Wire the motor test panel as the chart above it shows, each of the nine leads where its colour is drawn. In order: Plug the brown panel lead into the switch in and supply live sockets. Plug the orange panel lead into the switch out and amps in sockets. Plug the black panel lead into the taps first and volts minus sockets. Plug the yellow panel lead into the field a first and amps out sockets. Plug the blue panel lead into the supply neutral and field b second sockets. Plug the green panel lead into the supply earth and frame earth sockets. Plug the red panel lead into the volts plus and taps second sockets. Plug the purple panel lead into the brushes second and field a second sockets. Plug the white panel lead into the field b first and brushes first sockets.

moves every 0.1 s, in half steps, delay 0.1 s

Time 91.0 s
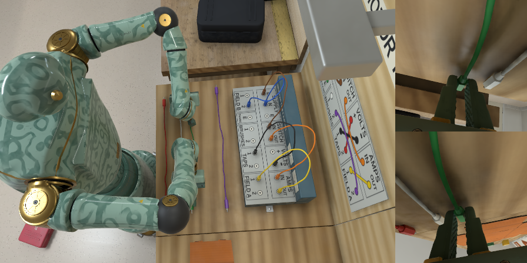C567 R471772294503574432600497501012e465686273 L465772408498574567400503493012e456687430

R504440521523512488500 L510434480479482482500
R508440522523514488500 L521438478477482481500
R515442525523516488500 L533444478475482481500
R523448529525516487500 L543452478475480481500
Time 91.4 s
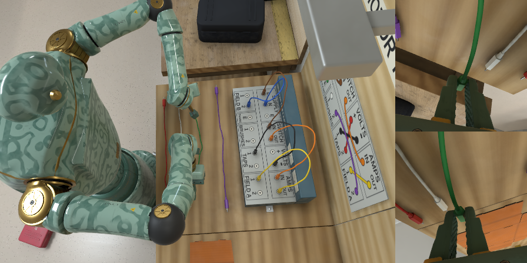C567 R472759298504584446599489490012e463675266 L468758404500584554403514478012e452677437

R526450532525516485500e488480465 L549456477474480479500
R529452530525516485500e488484465 L551456477474480479500
R529452530527514487500e487478471 L551456477476480479500
R529450530527514487500e487480473 L551456477476482479500
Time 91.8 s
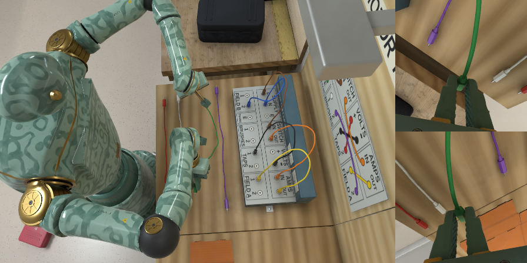C567 R478748305508592462595482475012e460670259 L479749399507593537411523460012e449673441

R529450530525516485500 L551460477474482479500
R528452532525516485500 L552466475474480479500
R530454532525516485500 L556478476474480479500
R532460533525516487500 L556490474476482479500
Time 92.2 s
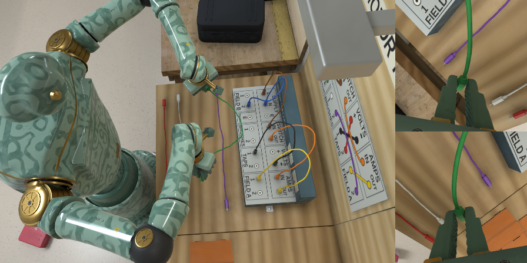C567 R484737312515597480589478460012e458667255 L491741393518596521423527442012e447673444

R534476537527516487500 L558500473474482479500
R535490539527514485500 L558506473474480479500
R537500542527514485500 L558506473474480479500
R538504544527516485500 L558506473474480477500
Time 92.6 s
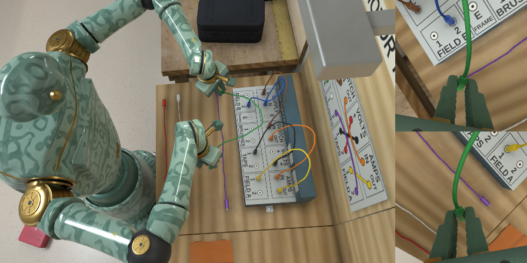C567 R492733320524597497581478446012e458670254 L504741388531595506437525427012e448679444

R538506546525516485500 L558506473474482477500
R538506546525514485500 L558506473474482479500
R538506544527514485500 L558506473474480479500
R539506542527516485500 L558506473476482479500
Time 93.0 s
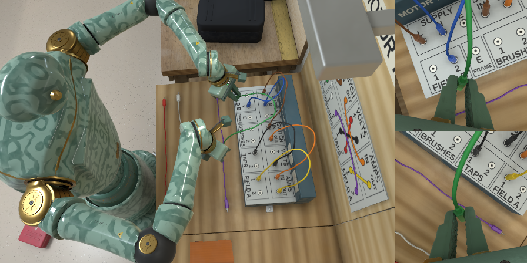C567 R501734330535593512572482433012e460676255 L518742382546589494452518414012e450685442

R539506542527516485500 L558512476478482479500
R538508544527516485500 L555520480479484482500
R536512537525516485500 L552528484481486484500
R535518529525514485500 L549534487483488484500
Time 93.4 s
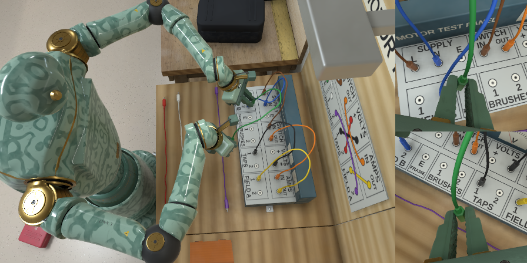C567 R510736339547585525561489422012e461683258 L530746377559580487466509406012e452693438

R532526523525514485500 L545536486484490487500
R530532516523514486500 L541534488488490489500
R520526510518510489500 L530526492492492490500
R511516506512506492500 L520516494493496493500
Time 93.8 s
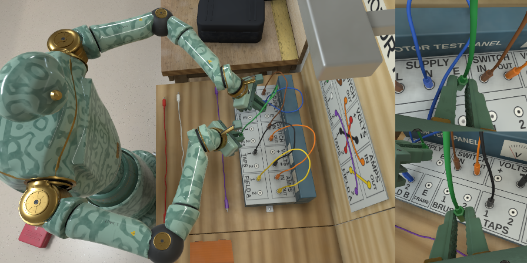C567 R517741344558574534552498414012e461693258 L541753375567573484475502403012e453700433

R504508503505504495500 L509508498
hold
hold
hold
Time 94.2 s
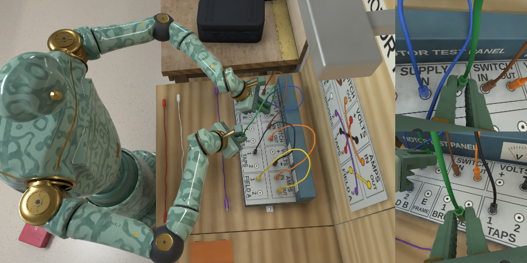C567 R518743344561571535550500413012e461695258 L543755374569571483476500403012e453702432

hold
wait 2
L498500500
L500502498
L502508498
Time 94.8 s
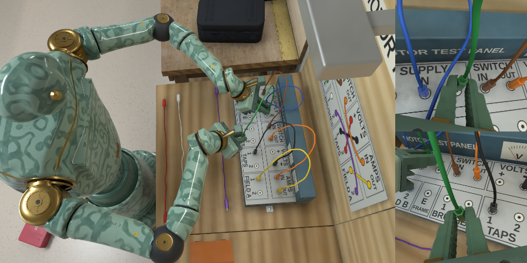C567 R518743344561571535550500413012e461695258 L542755374568571483476500403012e453702432

L502510500
L500512502
L498514502
L498518500
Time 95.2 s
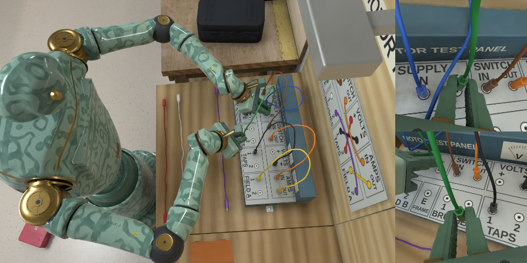C567 R518743344561571535550500413012e461695258 L543758374568571483476500403012e453704431

L498522500
L498530500502500502500
L500534500501500504500
L500528500
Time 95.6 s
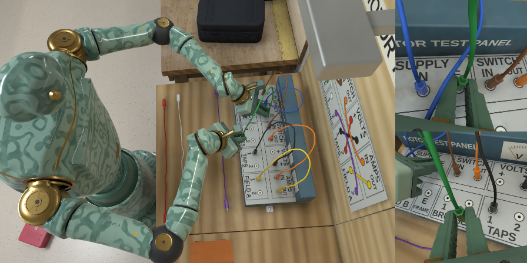C567 R518743344561571535550500413012e461695258 L543761374569571483476501403012e453706431

L500526500
L500526500
hold
hold
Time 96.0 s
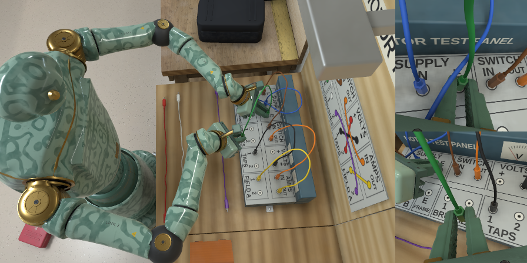C567 R518743344561571535550500413012e461695258 L542762374569570483476500403012e453706431

hold
L500514500
L500504498
L500500498e505488495
L500500498502500502514
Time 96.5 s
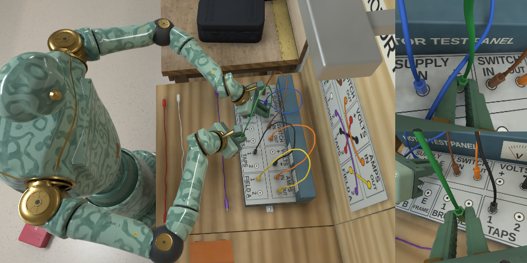C567 R518743344561571535550500413012e461695258 L543762374568571483476500403012e453705431

hold
L500500500
hold
L498496502
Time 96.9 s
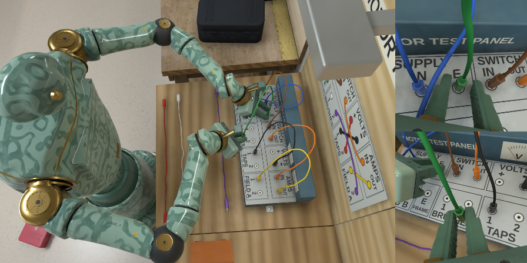C567 R518743344561571535550500413012e461694258 L543762374568572484476501403026e453705430

L491490502500500502500
L481480504502502502500
L466466508504504503500
L451452513507504505500
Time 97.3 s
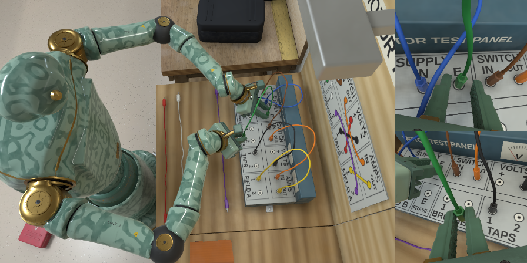C567 R518743344561571535550500413012e461695258 L540759375567573484475501403026e452702434

R499498504 L438438516511508508500
R500500510 L429432519514512513500
R501502527500502500500 L424438526517514516500e481440543
R501502547500504500500 L422450536519514516500e475442546
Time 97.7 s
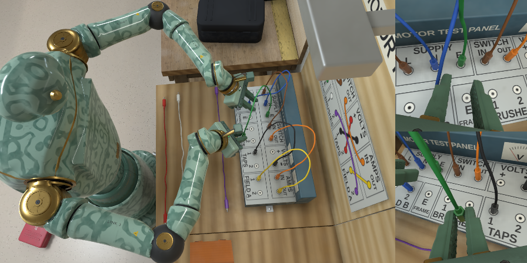C567 R519743346561571535550500413012e462695261 L526745379560578486468507406026e448691444

R505504568500506500500 L418472553521516516500
R507506581500508500500 L416490567523516519500
R512510576 L416502575522518521500
R518516565500504498500 L416506575522518521500
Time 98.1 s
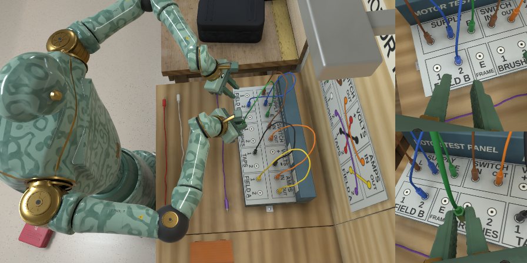C567 R520745361562571532546500411012e465697277 L508740391549587492456517412026e440684456

R526524546502504498500 L423508571523516519500
R531528530 L433506562519514516500
R529524518 L453504542514510511500
R522520510 L473504523509504508500
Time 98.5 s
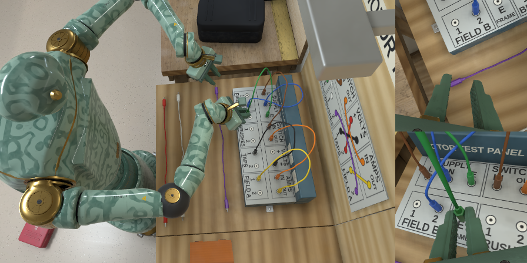C567 R526750370563571531544500410012e464701288 L493741405538593500443523421026e431683464

R511510504e499500514 L490502510
hold
hold
L498498500
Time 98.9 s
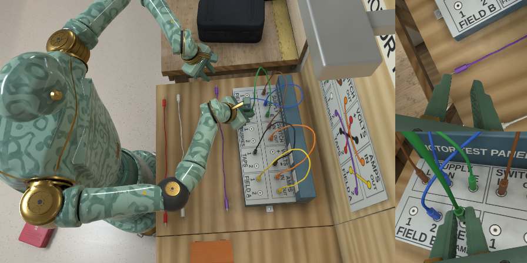C567 R528752371563571531544500410012e464701290 L491742407536593502442524422026e430682465

R500500500
hold
hold
hold
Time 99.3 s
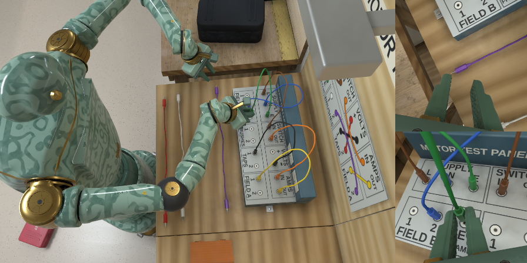C567 R528752371563571531544500410012e464701290 L491742407535593502442524422026e430682465

R498502500
R498506500
R498510500498500500500
R498512500
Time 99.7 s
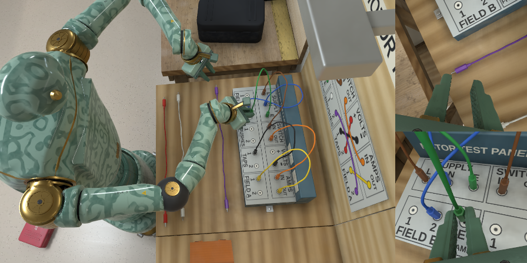C567 R528753371563571531544500410012e463702290 L491742407535593502442524422026e430682465

R498514500
R500516500
R500520500
R498522500
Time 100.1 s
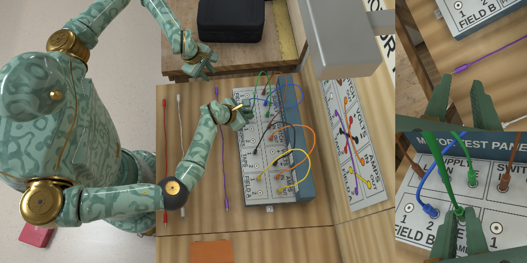C567 R528757372563571531544500410012e463704291 L491742407535593502442524422026e430682465

R498526498500500502500
R498528498
R498530498497500504500
R500530498
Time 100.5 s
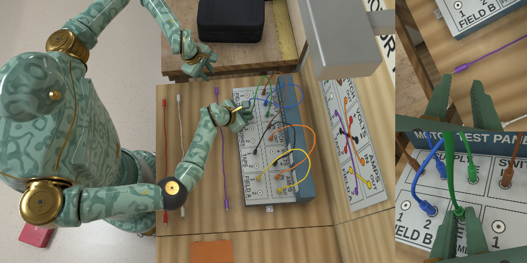C567 R528760372564570531544500410012e462706291 L491741407536593502442524422026e430682465

hold
hold
hold
hold
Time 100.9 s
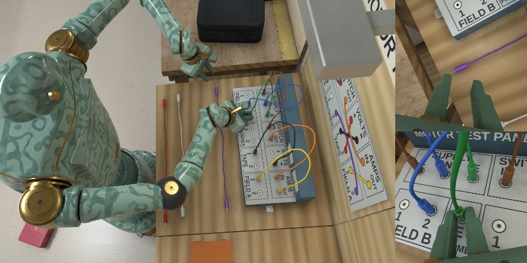C567 R528760372564570531544499410012e462706291 L490742407536593502442524422026e430682465

hold
hold
hold
hold
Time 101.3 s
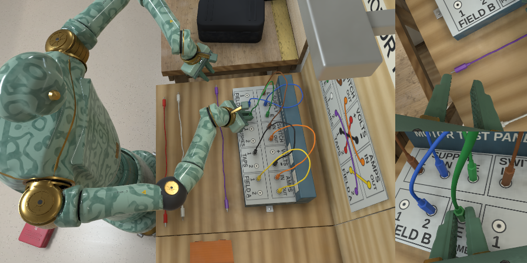C567 R528760372564570531544499410012e462706291 L490741407536593502442524422026e430682465

R501514496
R500504498
R498500498
R498500498499500504514
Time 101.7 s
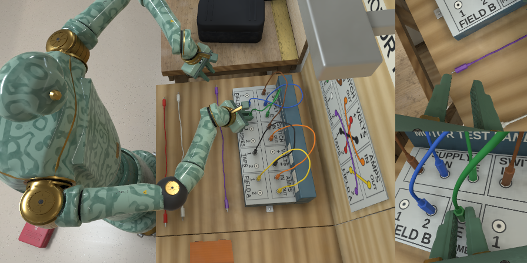C567 R528760372563571531544499410012e462706291 L491742407535593502442524422026e430682465

hold
hold
hold
L498500500
